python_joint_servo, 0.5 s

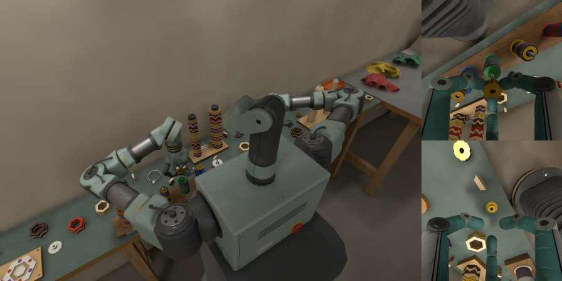R joints 76 74 -88 124 -131 100 80, 369 -366 83, 0 0 -100, -50 86 0, 29, tips 0 -23 132, 19 11 132, -20 11 132. L joints 76 27 -74 123 -143 132 134, 390 88 150, 0 0 -100, 0 100 0, 24, tips 0 21 132, 17 -9 132, -17 -9 131. Torso joints 367. Base. Camera -233 250 924, 64 -32 -69, -51 -86 -7
right.servo_j([1.323, 1.289, -1.528, 2.168, -2.280, 1.737, 1.400])
right.gripper.move(0.029)
right.move_thumb(0.000, -0.023, 0.132)
right.move_index(0.019, 0.011, 0.132)
right.move_middle(-0.020, 0.011, 0.132)
left.servo_j([1.334, 0.479, -1.288, 2.140, -2.504, 2.306, 2.346])
left.gripper.move(0.024)
left.move_thumb(0.000, 0.021, 0.132)
left.move_index(0.017, -0.009, 0.132)
left.move_middle(-0.017, -0.009, 0.131)
torso.move(0.367)
base.move(0.000, 0.000, 0.000)

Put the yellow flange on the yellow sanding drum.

right.servo_j([1.178, 1.244, -1.598, 2.091, -2.343, 1.532, 1.491])
right.move_thumb(0.000, -0.022, 0.132)
right.move_index(0.020, 0.012, 0.133)
right.move_middle(-0.020, 0.011, 0.133)
left.servo_j([1.279, 0.485, -1.319, 2.131, -2.549, 2.260, 2.352])
left.gripper.move(0.009)
left.move_thumb(0.000, 0.017, 0.129)
left.move_index(0.011, -0.004, 0.128)
left.move_middle(-0.011, -0.004, 0.127)
torso.move(0.368)
